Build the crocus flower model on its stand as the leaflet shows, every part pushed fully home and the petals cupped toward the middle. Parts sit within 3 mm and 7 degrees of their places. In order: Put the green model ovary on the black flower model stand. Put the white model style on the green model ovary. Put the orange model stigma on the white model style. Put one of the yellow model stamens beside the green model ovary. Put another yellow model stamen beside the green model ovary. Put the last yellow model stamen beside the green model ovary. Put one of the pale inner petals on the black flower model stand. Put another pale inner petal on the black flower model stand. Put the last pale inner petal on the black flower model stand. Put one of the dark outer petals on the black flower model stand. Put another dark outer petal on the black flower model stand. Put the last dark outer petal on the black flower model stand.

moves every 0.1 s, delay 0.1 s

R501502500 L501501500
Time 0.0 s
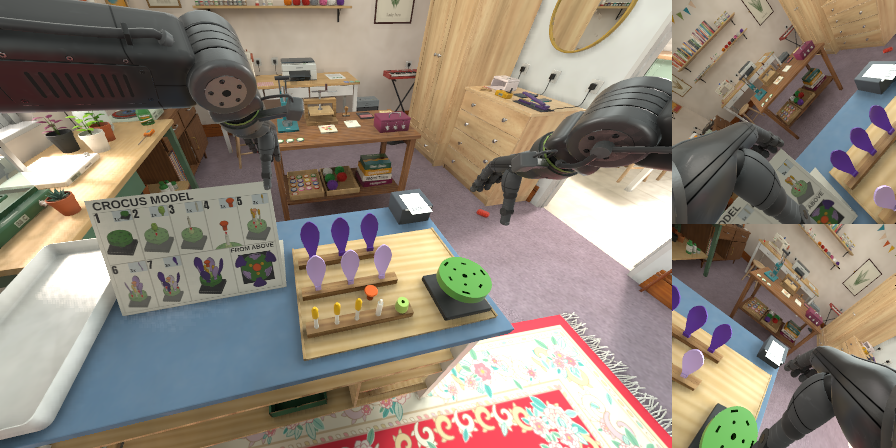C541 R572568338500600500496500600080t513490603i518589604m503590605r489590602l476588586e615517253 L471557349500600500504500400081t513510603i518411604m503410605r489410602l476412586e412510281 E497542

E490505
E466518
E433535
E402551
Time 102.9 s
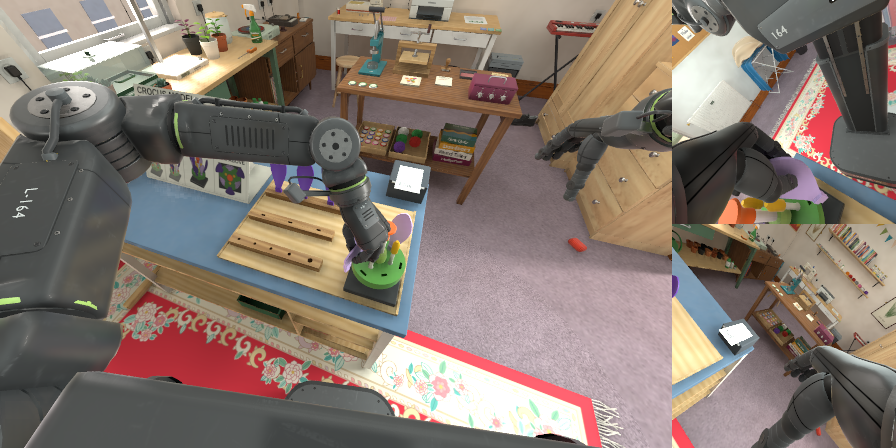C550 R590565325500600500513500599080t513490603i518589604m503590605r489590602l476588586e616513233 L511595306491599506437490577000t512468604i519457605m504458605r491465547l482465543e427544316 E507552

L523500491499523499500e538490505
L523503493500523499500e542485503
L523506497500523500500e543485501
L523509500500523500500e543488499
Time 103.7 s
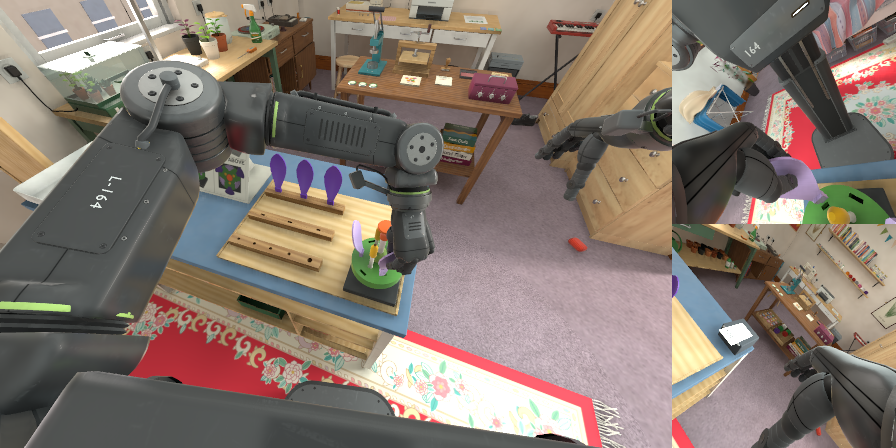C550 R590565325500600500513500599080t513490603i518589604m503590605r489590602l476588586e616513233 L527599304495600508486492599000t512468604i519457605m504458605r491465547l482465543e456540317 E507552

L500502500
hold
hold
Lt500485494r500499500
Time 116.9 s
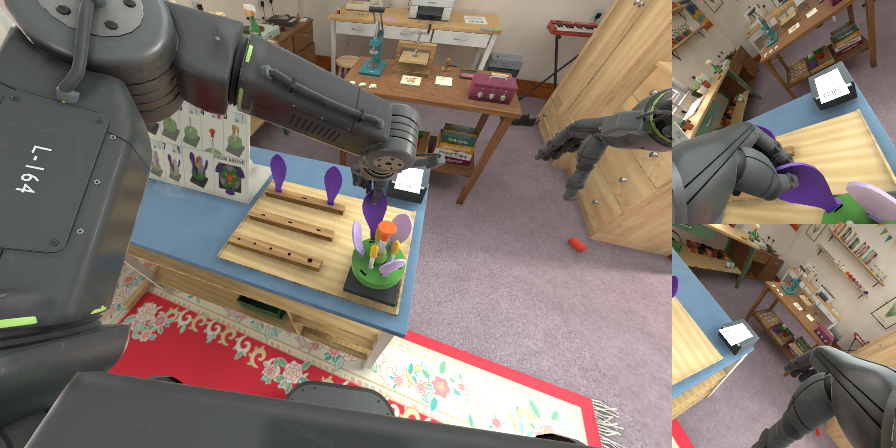C550 R590565325500600500513500599080t513490603i518589604m503590605r489590602l476588586e616513233 L521594341504599487513487402000t513468604i520457605m505457605r492465548l482466543e453521311 E507552

L498504497
L498504498
L498504499
L499504499
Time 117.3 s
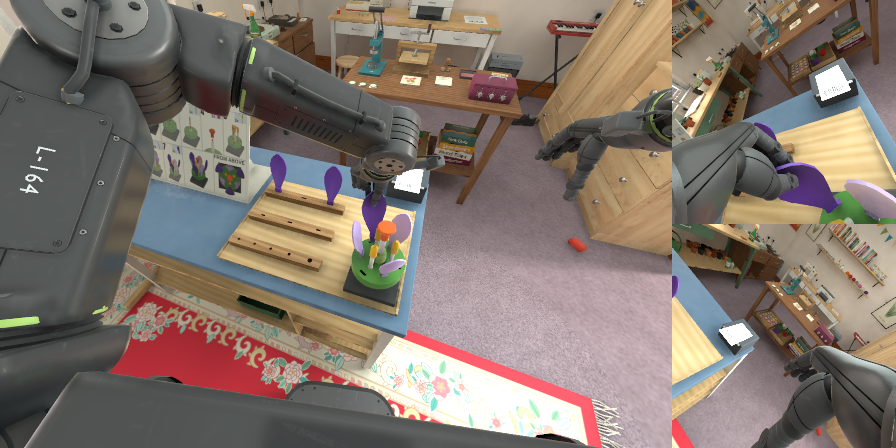C550 R590565325500600500513500599080t513490603i518589604m503590605r489590602l476588586e616513233 L521595341503599486515486402000t513468604i520457605m505457605r492465548l482466543e453521311 E507552

L499505499
L499505499
hold
hold
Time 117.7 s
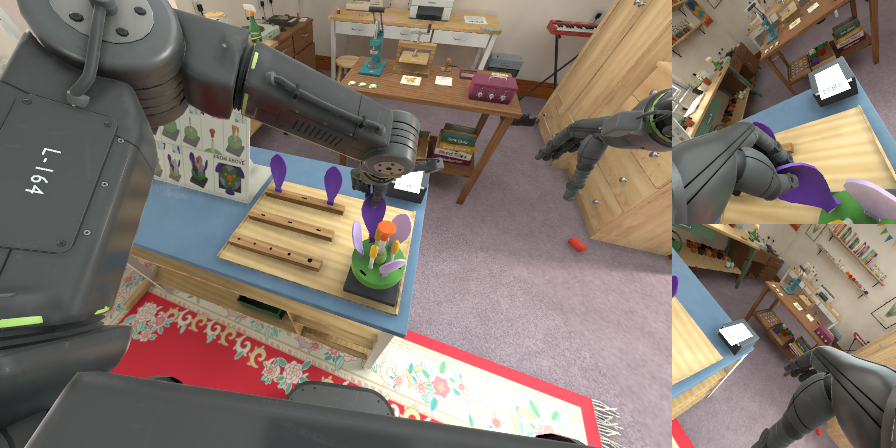C550 R590565325500600500513500599080t513490603i518589604m503590605r489590602l476588586e616513233 L521597341503599486515486402000t513468604i520457605m505457605r492465548l482466543e453522312 E507552

hold
L499505500500499501500
L499509501499499501500
L500512501498499501500
L500511501498498501500
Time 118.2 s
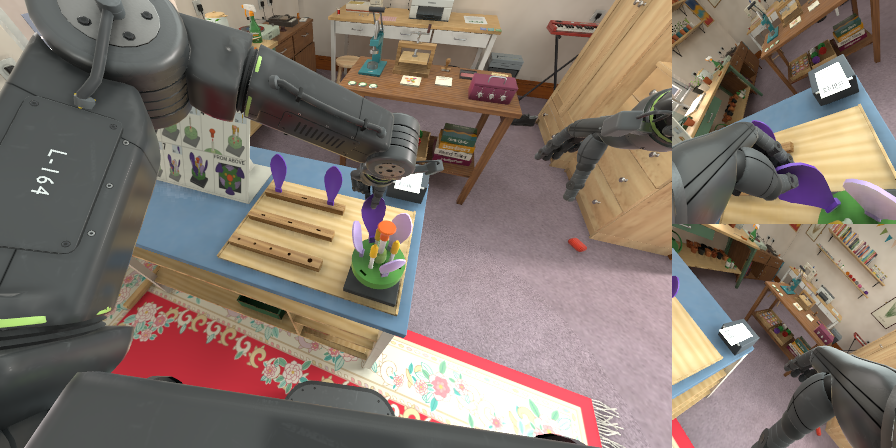C550 R590565325500600500513500599080t513490603i518589604m503590605r489590602l476588586e616513233 L521598341502599486516486402000t513468604i520457605m505457605r492465548l482466543e454523312 E507552

hold
L499504499
hold
L499502499
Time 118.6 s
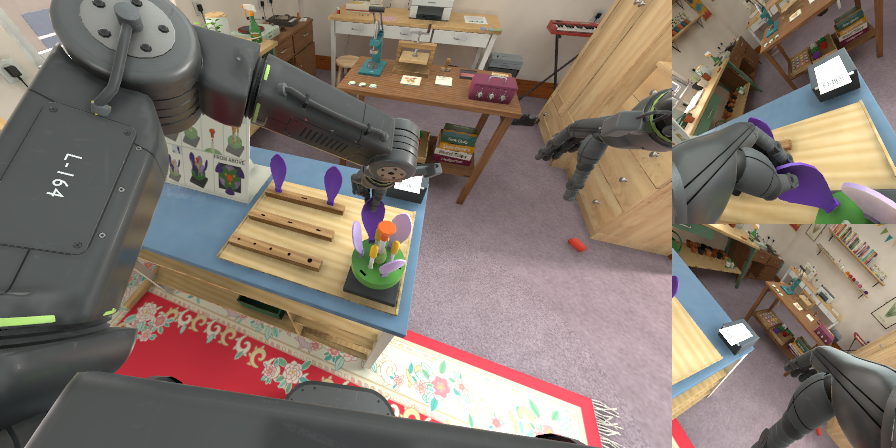C550 R590565325500600500513500599080t513490603i518589604m503590605r489590602l476588586e616513233 L521601341502599484518484403000t513468604i520457605m505457605r492465548l482466543e456525313 E507552

hold
Lt502486495i498506498m499506497r500499499
Lt500495498i499502499m500502499r500499500
L499501499t500501500i500499500m500499500r500501500
Lt500501500r500501500
Lt500502500i500498500m500498500
L499500499t500502500i500498500m500498500
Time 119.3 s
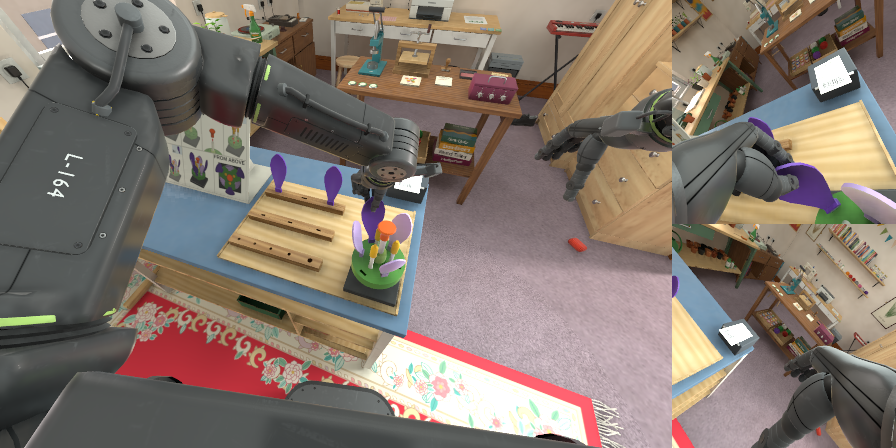C550 R590565325500600500513500599080t513490603i518589604m503590605r489590602l476588586e616513233 L521601342502599484518484403001t513469605i520455605m505456605r492466548l482466543e456525313 E507552

L499499499t500505500i500493500m500492500r500500501l500500501
L499490500t500506500i500492500m500492500r500500503l500501503e499489495
L499481502t500501500i500497500m500497500l500501502
L500472507500502500500t500503500i500495500m500496500r500501505l501501505
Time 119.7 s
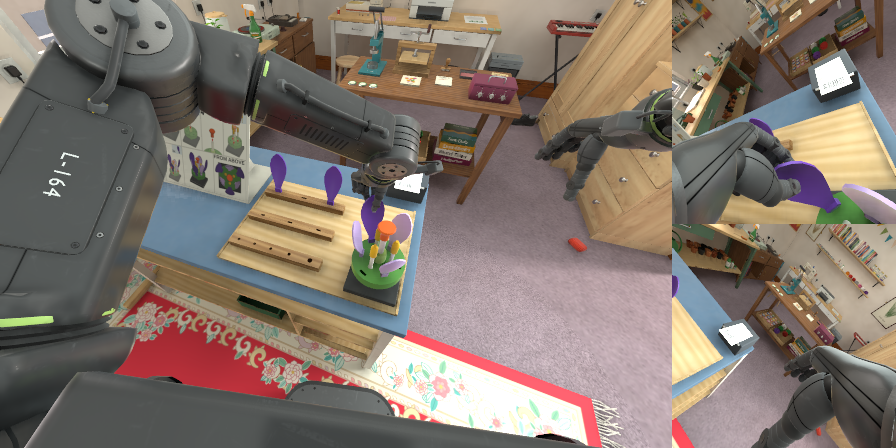C550 R590565325500600500513500599080t513490603i518589604m503590605r489590602l476588586e616513233 L521599342502599484518484403011t513474605i520450605m505449605r492466549l482466544e455524312 E507552

L500471513501504500500t500501500i500497500
L493481528502510500500t500502500r500500504
L484494543503515500500r500500502
L474508552503519499500l500500501e475514507
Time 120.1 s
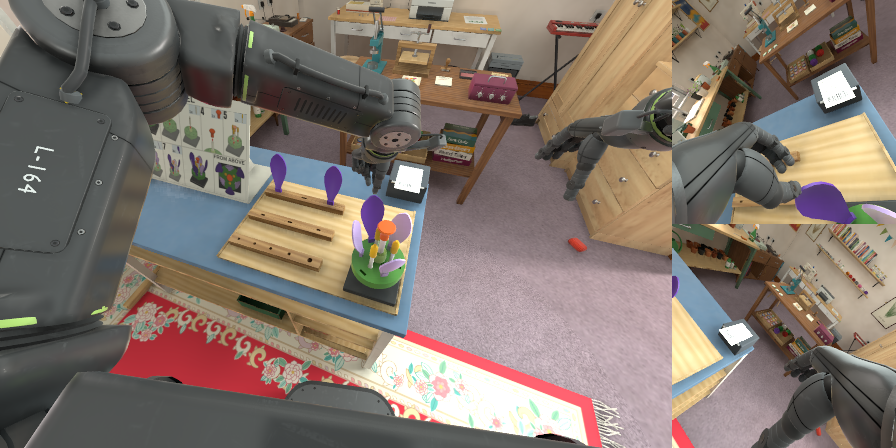C550 R590565325500600500513500599080t513490603i518589604m503590605r489590602l476588586e616513233 L520590349500599485510485402018t513476605i520446605m505446605r492466554l482467549e453521312 E507552

L468516554503521499500r500500501e472517507
L466519553504521499500
L466521553504521499500
L468522553504519499500
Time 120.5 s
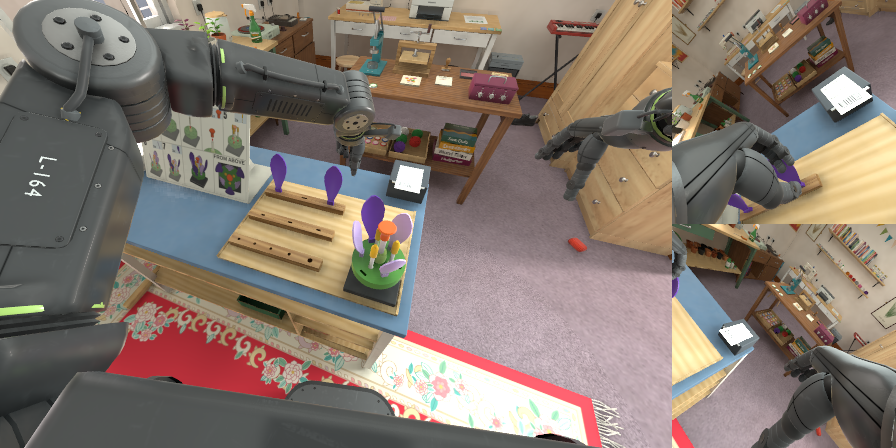C550 R590565325500600500513500599080t513490603i518589604m503590605r489590602l476588586e616513233 L511594368498599488485488402018t513476605i520445605m505445605r492466555l482467550e445528314 E507552

L471524552503516498500
L478525543503512499500
L484524530502508499500
L491517516502505499500
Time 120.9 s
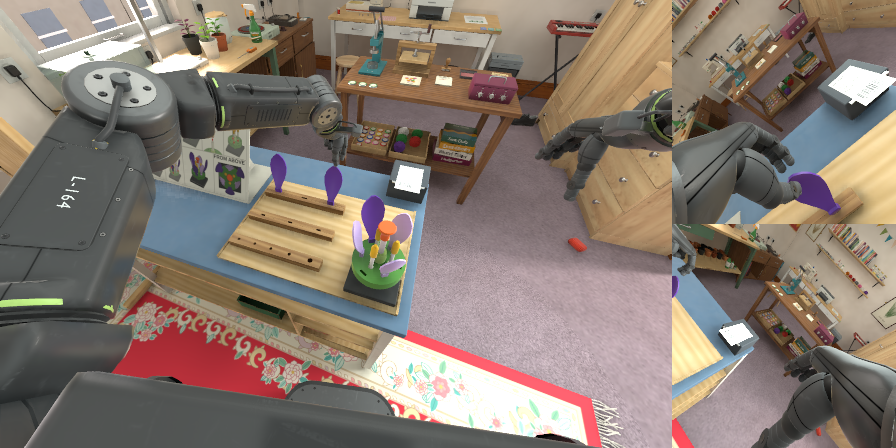C550 R590565325500600500513500599080t513490603i518589604m503590605r489590602l476588586e617513233 L502602385497600491467491406018t513476605i520445605m505445605r492466555l482467550e440540317 E507552

hold
hold
hold
hold
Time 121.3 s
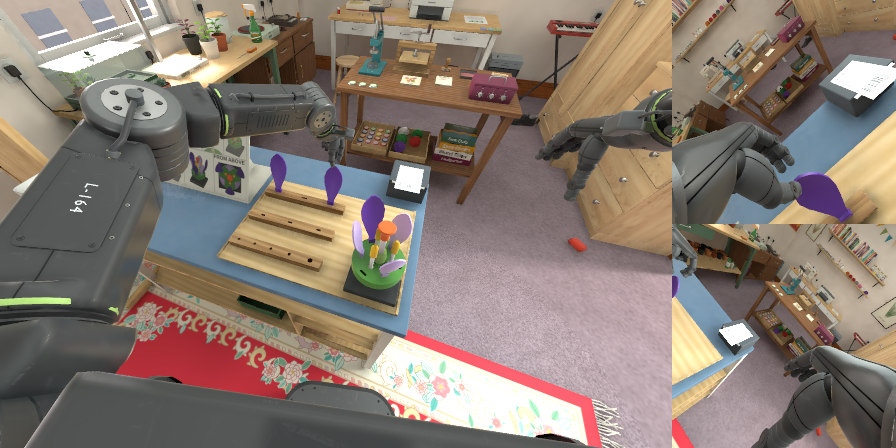C550 R590565325500600500513500599080t513490603i518589604m503590605r489590602l476588586e616513233 L501605388498600493464492407018t513476605i520445605m505445605r492466555l482467550e441545318 E507552

L499512499
L498522498500499501500e505504501
L498529497e505507501
L498528497t500497500i500503500m500503500e504508501
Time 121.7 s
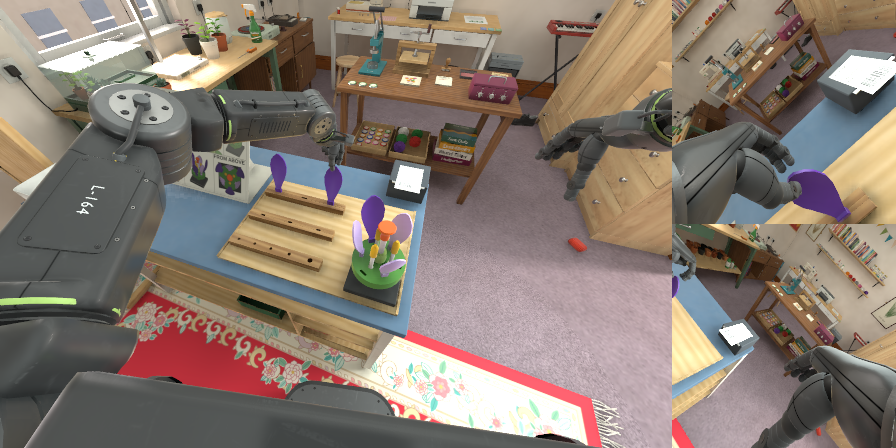C550 R590565325500600500513500599080t513490603i518589604m503590605r489590602l476588586e617513233 L500610388497600492464492407018t513476605i520445605m505445605r492466555l482467550e441546318 E507552

L498521497500500500500t500495500i500505500m500505500e502507501
L499512498t500495500i500505500m500505500e501503500
L499505499t500495500i500505500m500505500e502498500
Lt500495500i500505500m500505500e500497499
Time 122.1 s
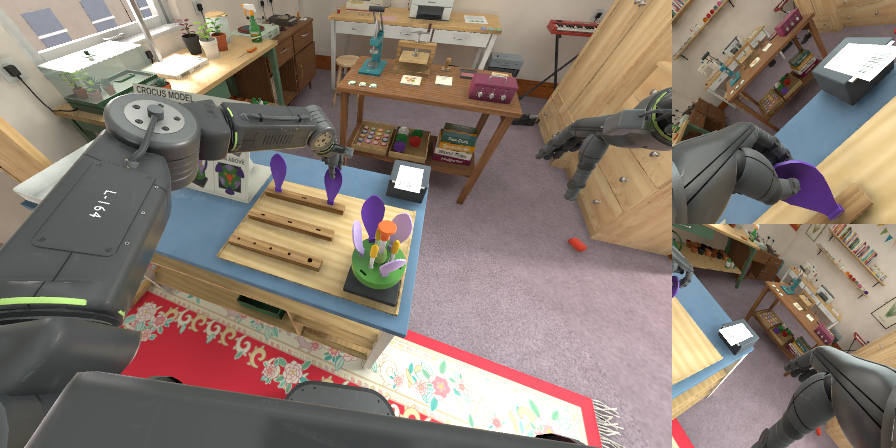C550 R590565325500600500513500599080t513490603i518589604m503590605r489590602l476588586e616513233 L500616388497600492465492407009t513472605i520450605m505450605r492466555l482467550e442549319 E507552

Lt500495500i500506500m500505500
Lt500495500i500506500m500505500
Lt500498499i500502499m500501499
L499499499t501492497i499504498m500503498r500500499l500500499
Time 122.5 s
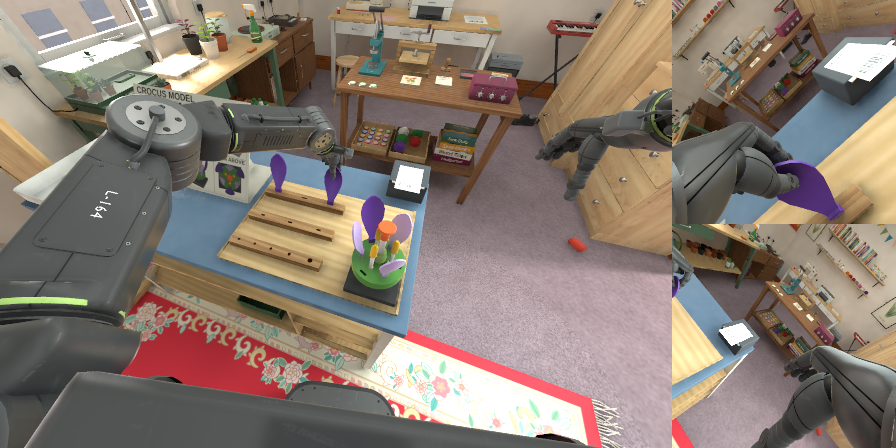C550 R590565325500600500513500599080t513490603i518589604m503590605r489590602l476588586e616513233 L500617388497600492465492407001t513468605i521455606m505455606r492466555l482467550e442549319 E507552

L499490499t502485494i498507496m499506496r500500497l500500498
L499480499t502480491i498506496m499507496
L499473499t502481492l501500498
L499473498t502481493i498509496m500508497r500500498l501500498
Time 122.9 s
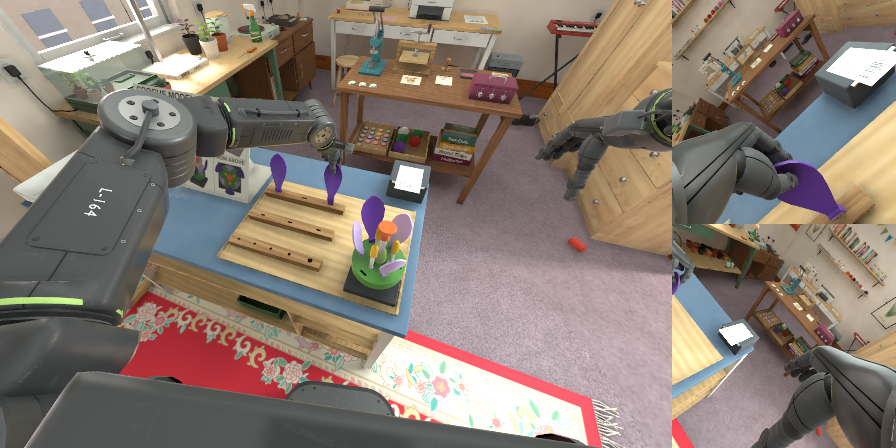C550 R590565325500600500513500599080t513490603i518589604m503590605r489590602l476588586e616513233 L500612388497600492465492407000t513466604i520455605m504456604r492466553l482467548e442548318 E507552

L499481498t502483493r500500498
Lr500500498l500500498
Lm499509495r500500498l500500498
hold
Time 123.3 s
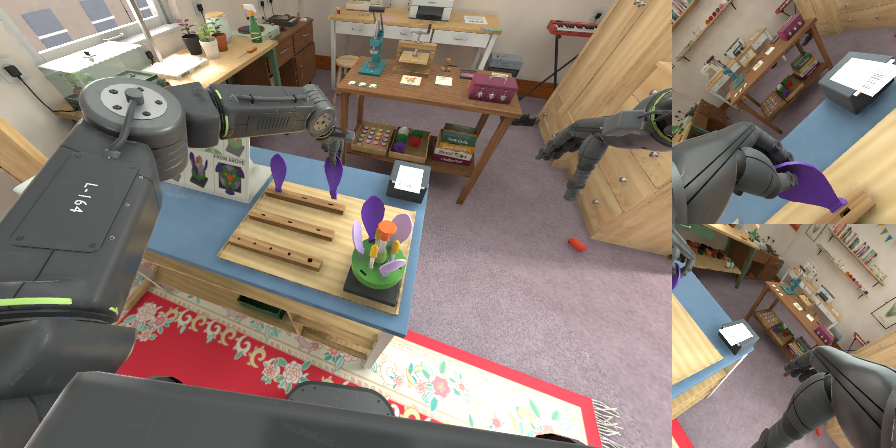C550 R590565325500600500513500599080t513490603i518589604m503590605r489590602l476588586e616513233 L500606388497600492465492407000t513466604i521456605m505455605r492467551l483467546e440544318 E507552

Lr500500498l500500498
L499499498500501500500
L502492493500505500500
L506483486500509500500
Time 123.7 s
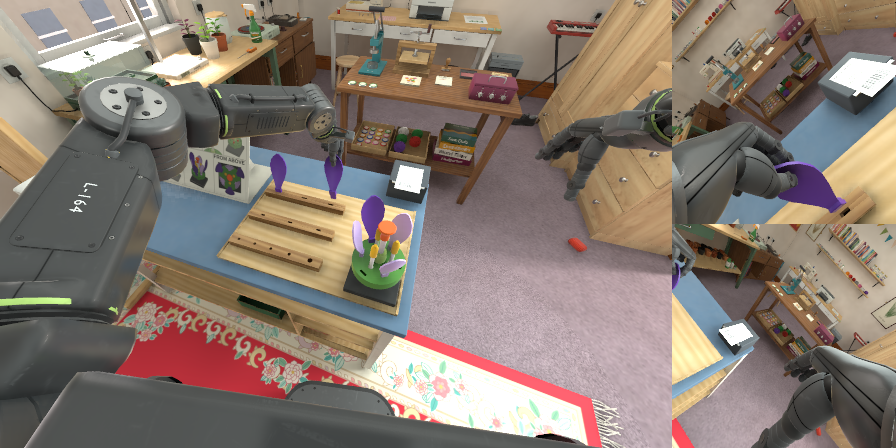C550 R590565325500600500513500599080t513490603i518589604m503590605r489590602l476588586e616513233 L500606388497600492464492407000t513466604i521456605m504456605r492467549l482467544e440544318 E507552

L514476477500515500500m500508496r499499499l500499499e493481496
L520474469500519501500e494479495
L529476463501521501500e499480496
L536482460501522501500e504485497
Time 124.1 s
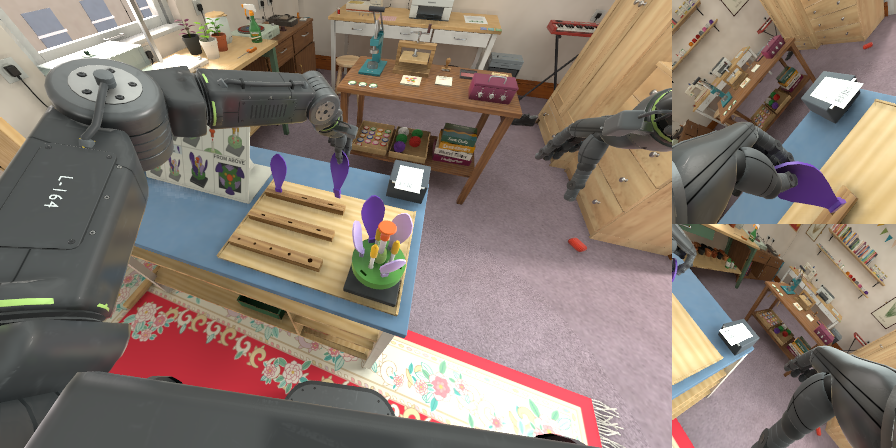C550 R590565325500600500513500599080t513490603i518589604m503590605r489590602l476588586e617513233 L506598380495600494447492415000t513466604i521456605m505456605r491466548l482466543e438539317 E507552

L542489457500522501500i496510496r500499499l500499500e512489499
L546494456500522501500
L548498456500521501500
L549501457501521501500
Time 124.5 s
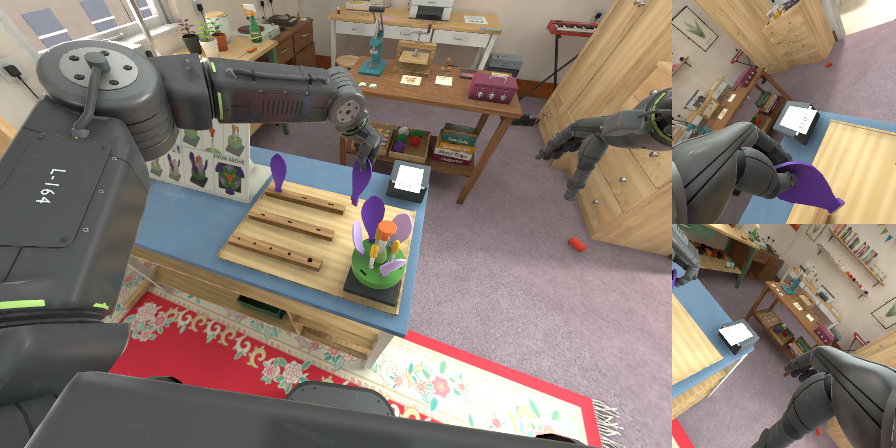C550 R590565325500600500513500599080t513490603i518589604m503590605r489590602l476588586e616513233 L521593365492600497427492432000t512466604i519456606m505456605r491465547l482465543e441535316 E507552

L550504457501521501500e530500501
L550505458501521501500e533501500
L550506459501521500500e535502499
L549508460501522500500e537505498
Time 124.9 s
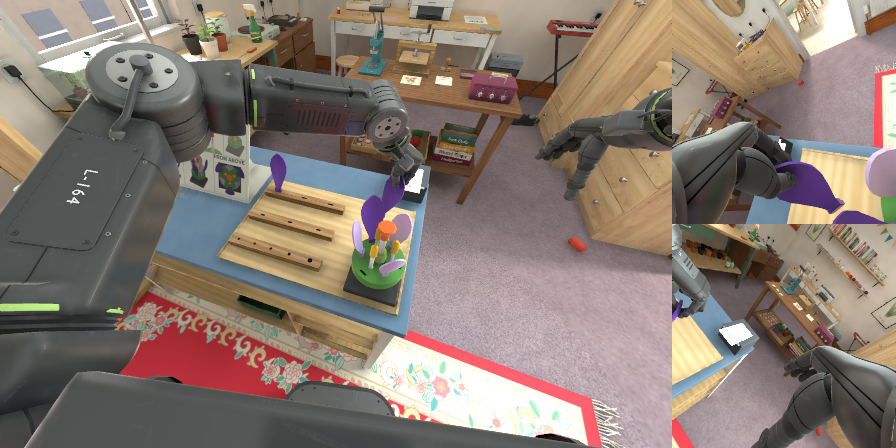C550 R590565325500600500513500599080t513490603i518589604m503590605r489590602l476588586e616513233 L536594352490599500414491450000t512466604i519456606m505456605r491465547l482465543e451536317 E507552

L546509460501522500500
L541507460501522500500
L530503460501522500500
L518499460501522500500
